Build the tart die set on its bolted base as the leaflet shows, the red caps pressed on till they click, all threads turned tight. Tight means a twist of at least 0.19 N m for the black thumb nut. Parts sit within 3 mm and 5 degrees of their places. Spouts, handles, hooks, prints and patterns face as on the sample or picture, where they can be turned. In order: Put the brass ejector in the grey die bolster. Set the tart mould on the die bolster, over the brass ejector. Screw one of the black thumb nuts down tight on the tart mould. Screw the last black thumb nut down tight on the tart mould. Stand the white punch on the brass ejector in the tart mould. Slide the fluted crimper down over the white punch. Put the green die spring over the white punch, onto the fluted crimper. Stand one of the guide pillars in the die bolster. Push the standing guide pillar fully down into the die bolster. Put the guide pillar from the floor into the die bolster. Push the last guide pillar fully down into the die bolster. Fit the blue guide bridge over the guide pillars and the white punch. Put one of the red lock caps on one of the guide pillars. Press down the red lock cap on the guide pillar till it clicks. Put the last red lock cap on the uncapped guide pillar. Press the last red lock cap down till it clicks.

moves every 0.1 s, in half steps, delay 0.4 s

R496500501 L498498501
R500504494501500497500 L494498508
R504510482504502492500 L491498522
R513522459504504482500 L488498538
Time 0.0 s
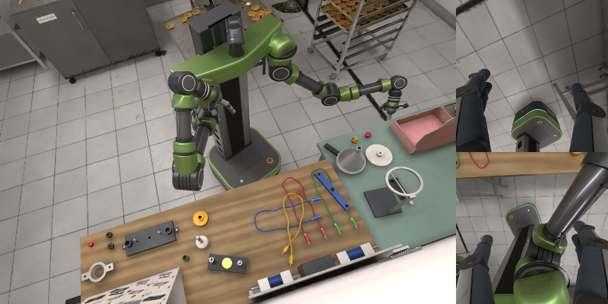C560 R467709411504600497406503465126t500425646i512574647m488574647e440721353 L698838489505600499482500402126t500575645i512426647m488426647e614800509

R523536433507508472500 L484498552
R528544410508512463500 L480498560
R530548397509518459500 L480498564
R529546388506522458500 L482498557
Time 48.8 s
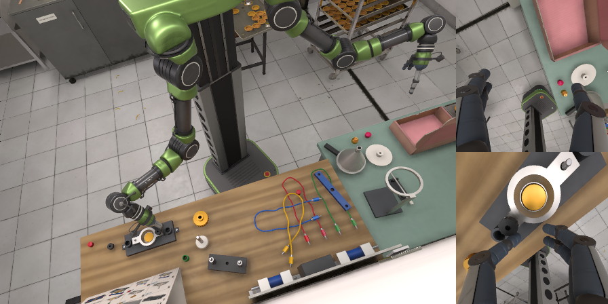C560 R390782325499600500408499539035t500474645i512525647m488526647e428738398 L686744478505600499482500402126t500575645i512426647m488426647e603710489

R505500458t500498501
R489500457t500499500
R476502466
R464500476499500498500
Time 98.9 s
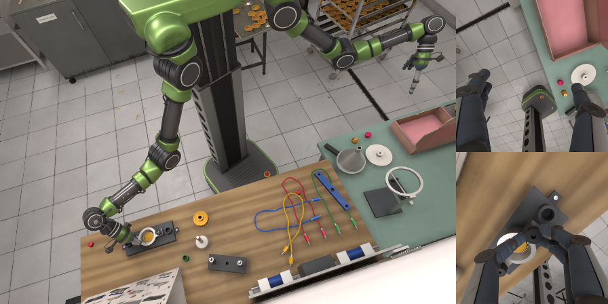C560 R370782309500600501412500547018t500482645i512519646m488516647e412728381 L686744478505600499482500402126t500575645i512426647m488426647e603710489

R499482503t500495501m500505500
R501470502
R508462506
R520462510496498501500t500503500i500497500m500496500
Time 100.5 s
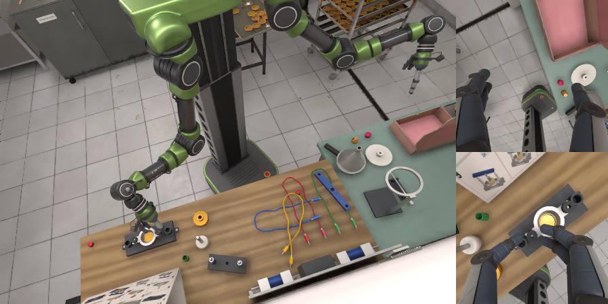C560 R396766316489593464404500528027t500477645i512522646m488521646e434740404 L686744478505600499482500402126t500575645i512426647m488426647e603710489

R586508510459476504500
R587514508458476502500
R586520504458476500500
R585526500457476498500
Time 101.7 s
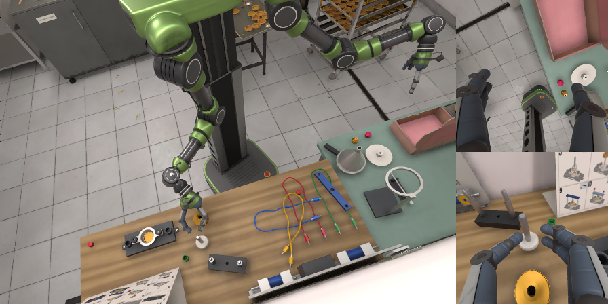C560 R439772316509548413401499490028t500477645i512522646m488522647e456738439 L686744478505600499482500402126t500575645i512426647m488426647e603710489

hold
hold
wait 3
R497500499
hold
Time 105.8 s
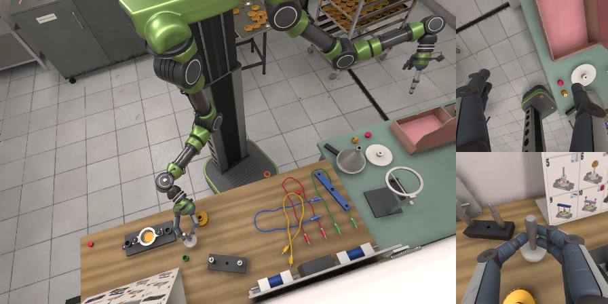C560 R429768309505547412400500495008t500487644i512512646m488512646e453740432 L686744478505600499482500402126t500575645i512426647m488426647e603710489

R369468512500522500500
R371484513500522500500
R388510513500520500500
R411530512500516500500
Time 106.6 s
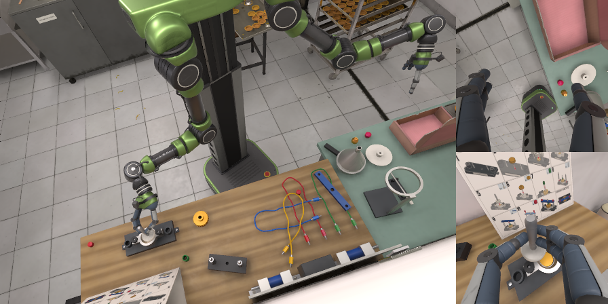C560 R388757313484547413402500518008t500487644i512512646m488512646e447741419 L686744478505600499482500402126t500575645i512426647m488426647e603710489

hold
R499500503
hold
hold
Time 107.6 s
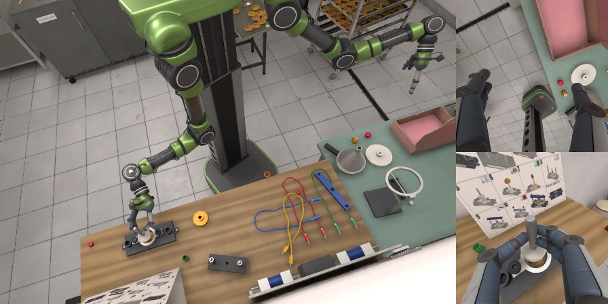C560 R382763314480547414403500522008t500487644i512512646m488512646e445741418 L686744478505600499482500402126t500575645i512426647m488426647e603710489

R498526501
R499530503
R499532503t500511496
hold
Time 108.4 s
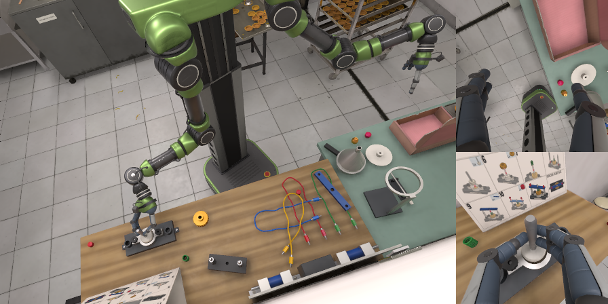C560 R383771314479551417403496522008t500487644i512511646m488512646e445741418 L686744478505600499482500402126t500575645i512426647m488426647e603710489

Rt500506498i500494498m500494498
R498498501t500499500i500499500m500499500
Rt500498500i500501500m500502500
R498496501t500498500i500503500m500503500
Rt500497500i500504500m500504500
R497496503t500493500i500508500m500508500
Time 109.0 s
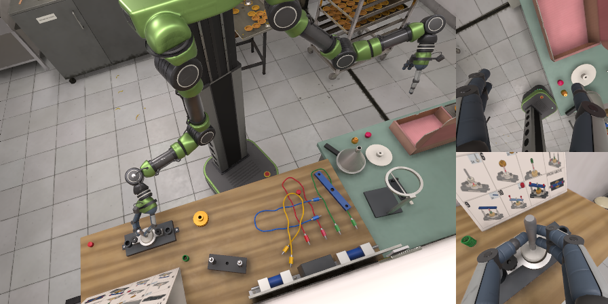C560 R383771314479551417403496522008t500486645i512511646m488512646e445741418 L686744478505600499482500402126t500575645i512426647m488426647e603710489

R501492515t500494500
R503486528i500506500
R507480540
R513478544502500499500t500496500i500505500m500505500
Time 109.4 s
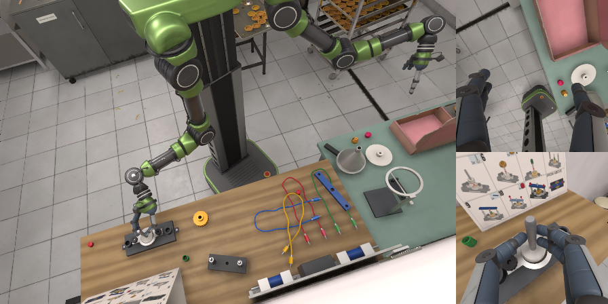C560 R383771314479551417403496522014t500483645i512514646m488515646e445741418 L686744478505600499482500402126t500575645i512426647m488426647e603710489

R530478543509502497500t500495500i500505500m500505500
R547480539518504496500
R563486535529506492500
R572490532537508491500m500501500
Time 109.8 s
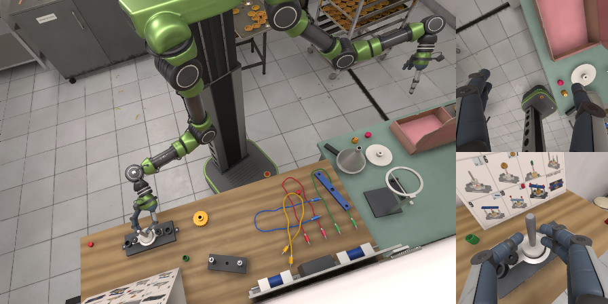C560 R383769317479551417403496522027t500477645i512521647m488521646e447741419 L686744478505600499482500402126t500575645i512426647m488426647e603710489

R576494529543508489500i500501500m500501500
R577498526545508489500
R578504524544510487500
R579510519544510487500
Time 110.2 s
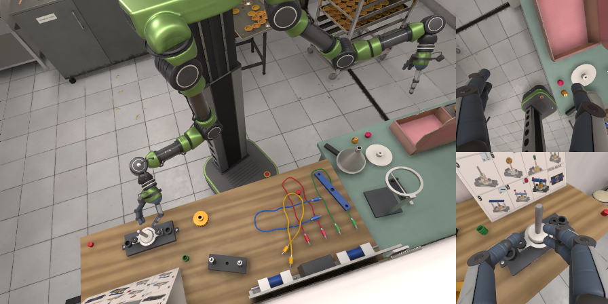C560 R390766324479559422403496524036t500473645i512526647m488526646e454740424 L686744478505600499482500402126t500575645i512426647m488426647e603710489

R580514517545510484500
R579518515545510484500
R579522513545510484500
R578526511545510484500
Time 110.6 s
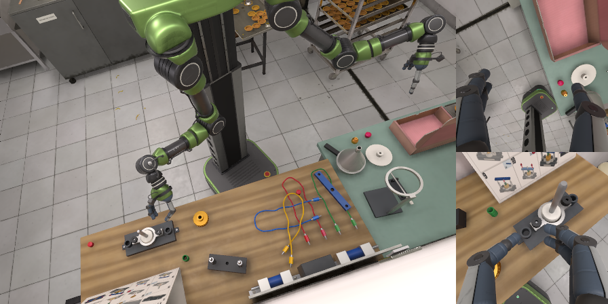C560 R404766329479577440404496528037t500473645i512527647m488527646e456740429 L686744478505600499482500402126t500575645i512426647m488426647e603710489

R575530508545508482500
R573536504543508483500
R570540501541508484500
R566542501537508485500
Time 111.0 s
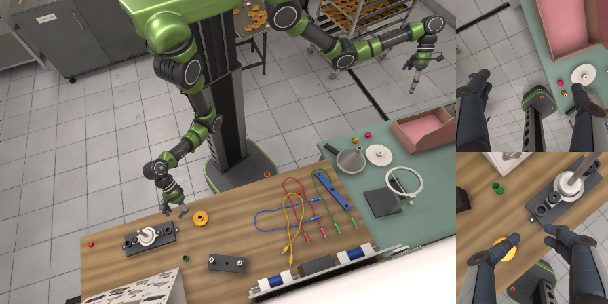C560 R418769332483592463406496533037t500473645i512527647m488527646e452740430 L686744478505600499482500402126t500575645i512426647m488426647e603710489

R553538501528506488500
R538532500516504492500
R519520500
R506510500
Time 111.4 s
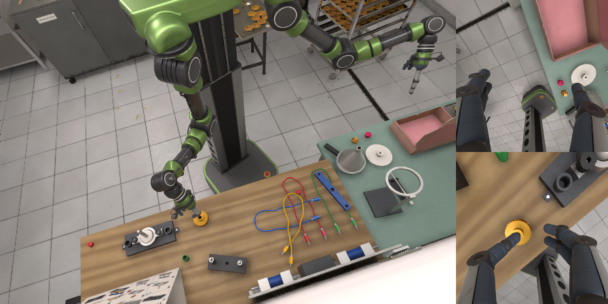C560 R431775334491599488407496536037t500473645i512527647m488527646e447741426 L686744478505600499482500402126t500575645i512426647m488426647e603710489

hold
hold
R498500501
hold
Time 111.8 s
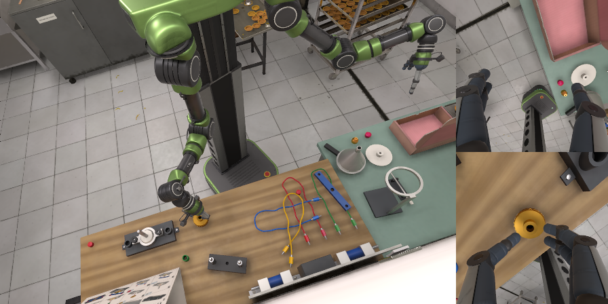C560 R439781334495600501408495539037t500473645i512527647m488527646e446741422 L686744478505600499482500402126t500575645i512426647m488426647e603710489

hold
R498512501501500497500
R499526498
R499536498
R499538498t500503500i500496500m500496500
R498534501t500504500i500495500m500495500
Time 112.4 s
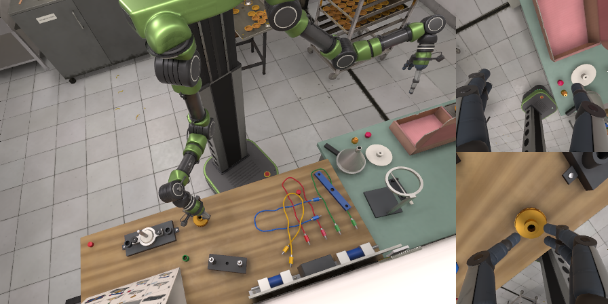C560 R439781334496600501408496539037t500473645i512527647m488527646e446741422 L686744478505600499482500402126t500575645i512426647m488426647e603710489

R498530501i500495500
R496520501t500504500i500495500m500495500
Rt500504500i500495500m500495500
Rt500504500i500495500m500495500
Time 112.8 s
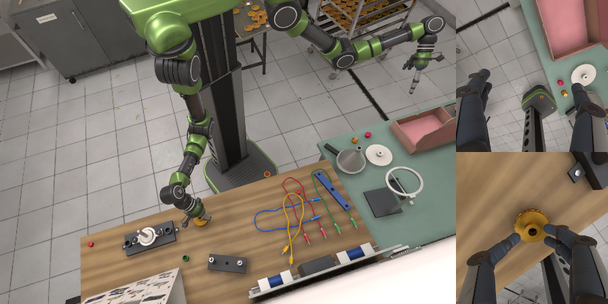C560 R440786333497600502408496539036t500473645i512526647m488526646e446741422 L686744478505600499482500402126t500575645i512426647m488426647e603710489

Rt500501500i500500499m500495500
Rt500505499i500495499m500496499
Rt500516493i500487495m500488495
Rt500525488i500479492m500481492
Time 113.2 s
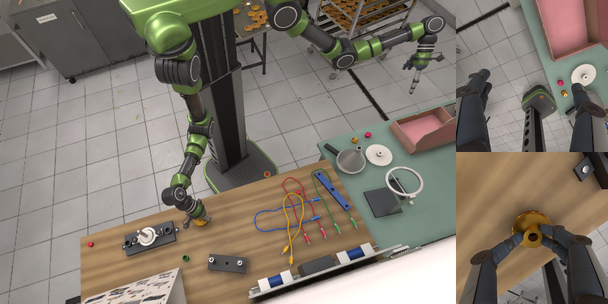C560 R439790333497600502408496539025t500478645i512521647m488520647e446741423 L686744478505600499482500402126t500575645i512426647m488426647e603710489

Rt500520492i500484494m500486494
Ri500483494m500485495
R498498501t500518493
hold
hold
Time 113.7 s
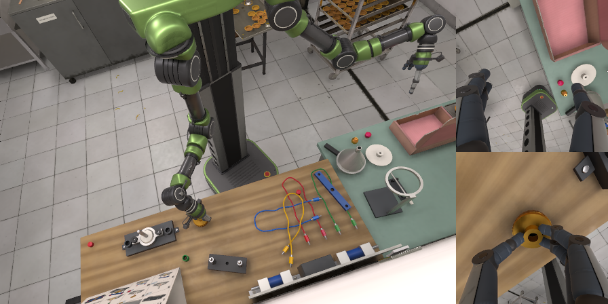C560 R439790333497600502408496539020t500481644i512519646m488517646e446741423 L686744478505600499482500402126t500575645i512426647m488426647e603710489

hold
R497496499
R496490499
R488472496499502498500
R478450491499506498500
R458424483500514500500
R438402475500524500500t500521491i500480493m500483493
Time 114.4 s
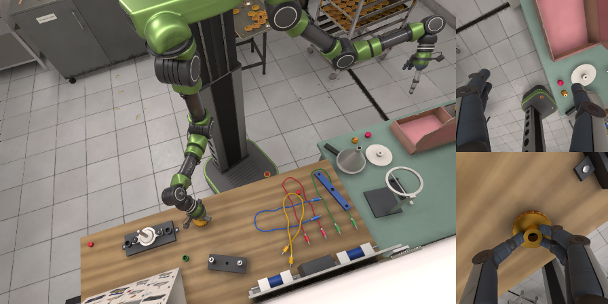C560 R440790333497600502408496539020t500481644i512519646m488517646e446741423 L686744478505600499482500402126t500575645i512426647m488426647e603710489

R423392467500530500500t500524489i500478491m500481492
R412390465500534500500t500526487i500476490m500479490
R405396463500534500500
R400400461501534502500
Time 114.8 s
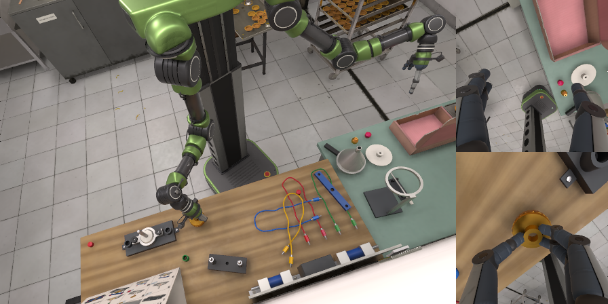C560 R436781332497600502410497543020t500481644i512519646m488517646e446741421 L686744478505600499482500402126t500575645i512426647m488426647e603710489

R395408460503534501500m500480491
R388414458502536499500
R381426456500536500500
R377442456500532500500
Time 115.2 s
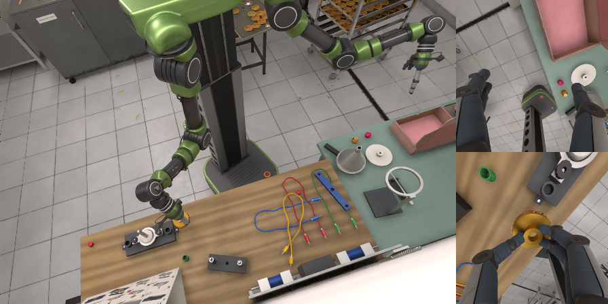C560 R421764326498600502419497559019t500482644i512519647m488516646e441741410 L686744478505600499482500402126t500575645i512426647m488426647e603710489

R377466458501524502500
R384490464501514502500
R411510474
R440520485
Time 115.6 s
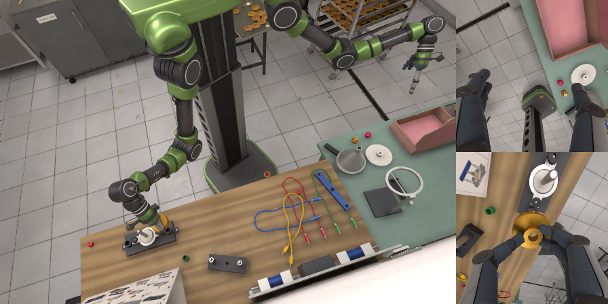C560 R403750319499600503433497574019t500482644i512519647m488516646e432738396 L686744478505600499482500402126t500575645i512426647m488426647e603710489

R470516493
R489506498498500501500
hold
hold
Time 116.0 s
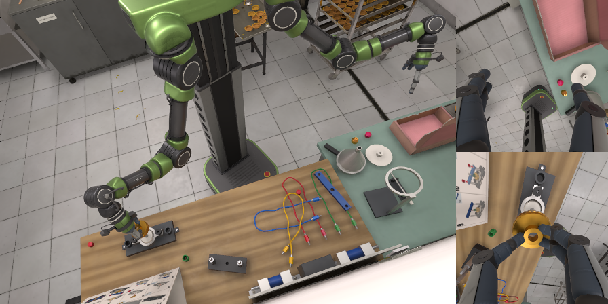C560 R385749313499600504440496580019t500482644i512519647m488516646e422733387 L686744478505600499482500402126t500575645i512426647m488426647e603710489

R499498503
R499498503
hold
hold
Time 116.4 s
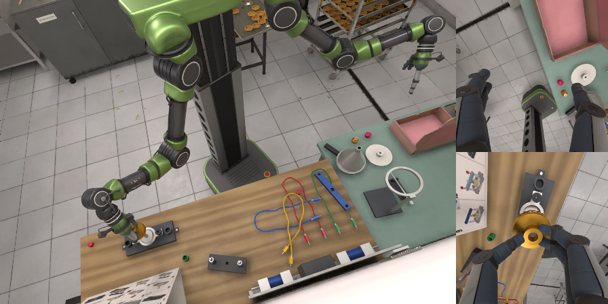C560 R383751312499600503440497580019t500482644i512519647m488516646e420732386 L686744478505600499482500402126t500575645i512426647m488426647e603710489

hold
hold
R501496502
Rt500525489i500475489
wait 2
R501500504499500504500
R502506506500500506500
R502512506500500506500
R501516504
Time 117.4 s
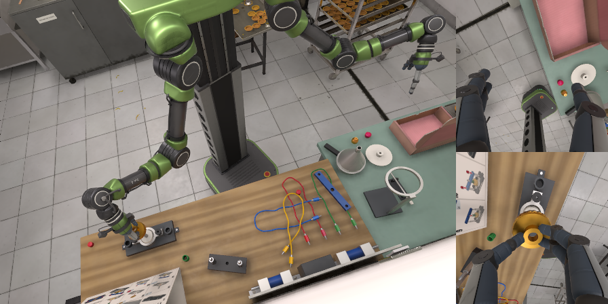C560 R383751312498600503440497580019t500481644i512518646m488516646e420733386 L686744478505600499482500402126t500575645i512426647m488426647e603710489

R499520504
R499526503
R499536503
R499546503
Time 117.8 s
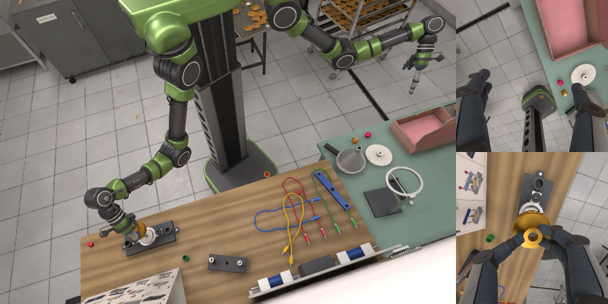C560 R383752312496600503440495580019t500481644i512518646m488516646e422733387 L686744478505600499482500402126t500575645i512426647m488426647e603710489

R499552503
R499556503
R499556503
R497556503
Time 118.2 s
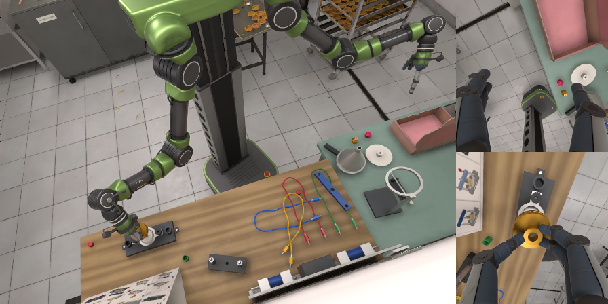C560 R383756313495600503440495580019t500481644i512518646m488516646e423734389 L686744478505600499482500402126t500575645i512426647m488426647e603710489

R497554503
R497554503
R499546503
R499536503
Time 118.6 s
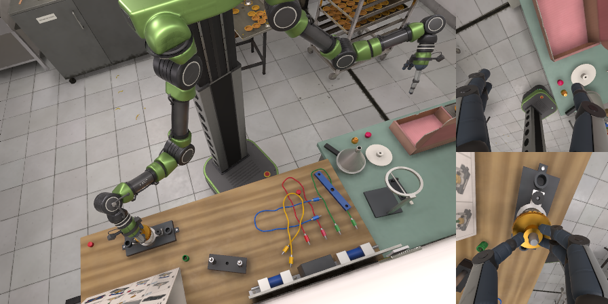C560 R383766313495600503440495580019t500481644i512518646m488516646e425735391 L686744478505600499482500402126t500575645i512426647m488426647e603710489

hold
R499508503
hold
hold
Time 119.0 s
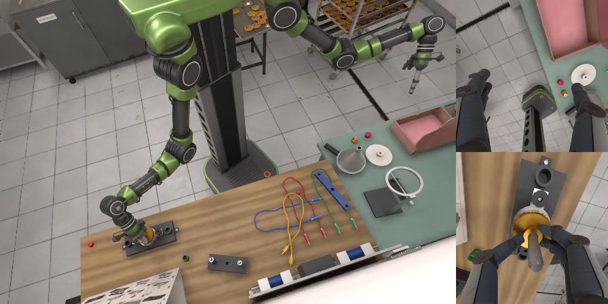C560 R383775313495600503440495580019t500481644i512518646m488516646e426736393 L686744478505600499482500402126t500575645i512426647m488426647e603710489

hold
Rt500519492i500481492m500485494
Rt500507498i500493498m500495498
R498496501t500499500i500501500m500501500
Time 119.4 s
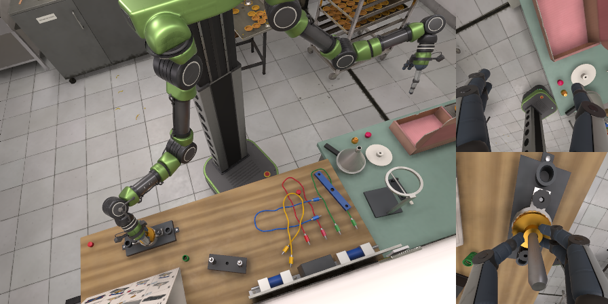C560 R383778313495600503440495580019t500481644i512518646m488516646e426736393 L686744478505600499482500402126t500575645i512426647m488426647e603710489

R498494501t500498500i500502500m500502500
Rt500497500i500503500m500503500
R499494503t500497500i500503500m500504500
Rt500493500i500506499m500508500
R499494503t500495501i500505500
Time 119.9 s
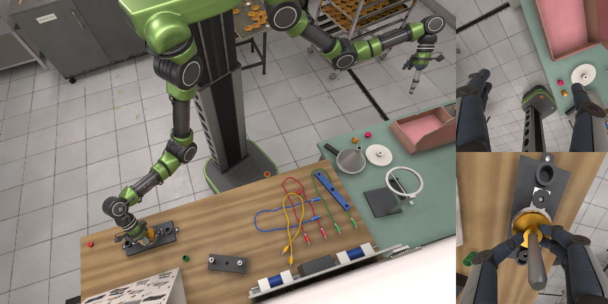C560 R383778313495600503440495580022t500479644i512520647m488518646e426736393 L686744478505600499482500402126t500575645i512426647m488426647e603710489

R498482501i500503500
R498464501
R497430499
R498404501
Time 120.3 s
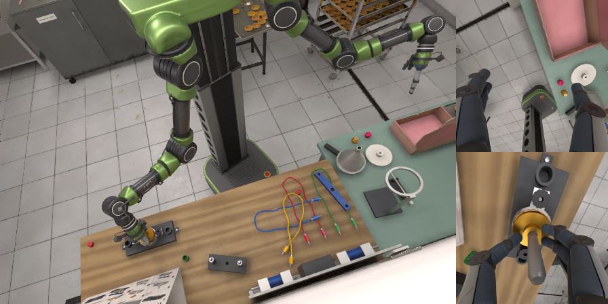C560 R383777313495600503440495580033t500474645i512525647m488524646e426736393 L686744478505600499482500402126t500575645i512426647m488426647e603710489

R498394501
R500402500
R509426495500500500500
R522448484497496503500t500503500i500497500m500497500
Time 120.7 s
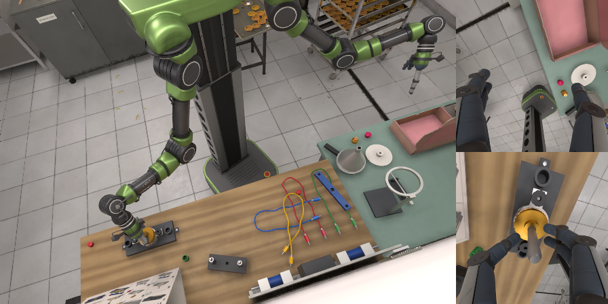C560 R383770313495600503440495580037t500472645i512527647m488527646e426736393 L686744478505600499482500402126t500575645i512426647m488426647e603710489

R547468471491488510500t500506499i500495499m500496500
R568480459484480516500t500502500i500498500m500498500
R587498453477474520500t500506498i500495499m500496499
R594514453474470524500t500499500i500501500m500500501
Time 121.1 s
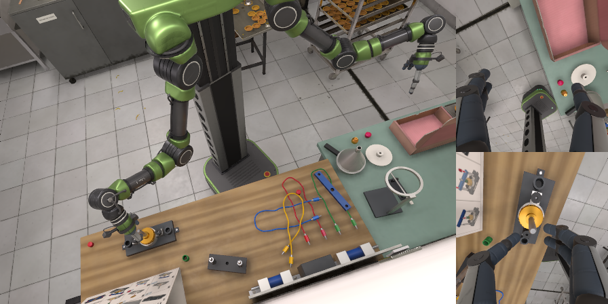C560 R384755312495600503440495580037t500472645i512526647m488527646e423734389 L686744478505600499482500402126t500575645i512426647m488426647e603710489

R592532455472468522500
R589546459471468521500t500497501
R585560464469468519500
R580570468468468517500
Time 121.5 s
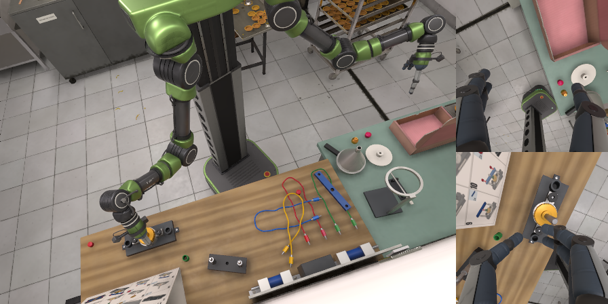C560 R395752305486599493432496573028t500478644i512522646m488523646e428735389 L686744478505600499482500402126t500575645i512426647m488426647e603710489

R574580475466468518500m500500499
R569586478467470516500
R560588484469472513500
R550584487472474510500
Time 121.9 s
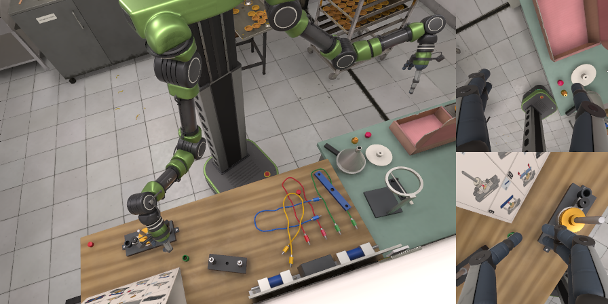C560 R410760298477593473420497560032t500475645i512524646m488524647e436739397 L686744478505600499482500402126t500575645i512426647m488426647e603710489

R537570491479482507500
R523554494
R512532498494496500500
hold
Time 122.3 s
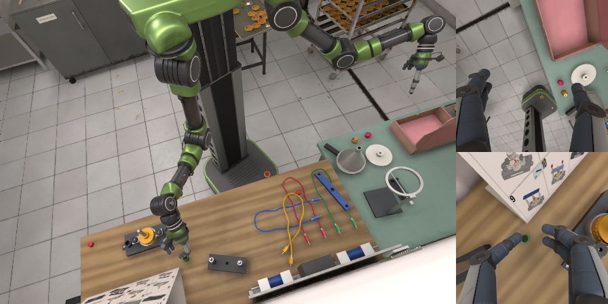C560 R422773293475584453411499545032t500475645i512524646m488524646e442741409 L686744478505600499482500402126t500575645i512426647m488426647e603710489

R498504501
R496500501500498500500
hold
hold
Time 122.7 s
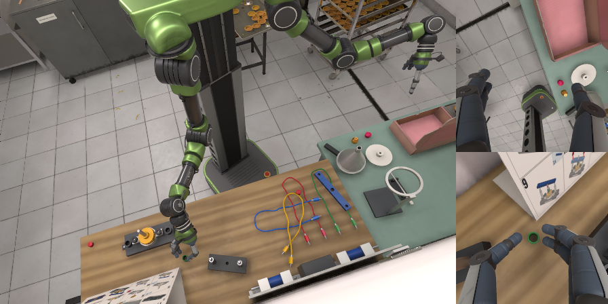C560 R427782292476580445408500540032t500475645i512524646m488524646e444741414 L686744478505600499482500402126t500575645i512426647m488426647e603710489

hold
hold
hold
R496502499
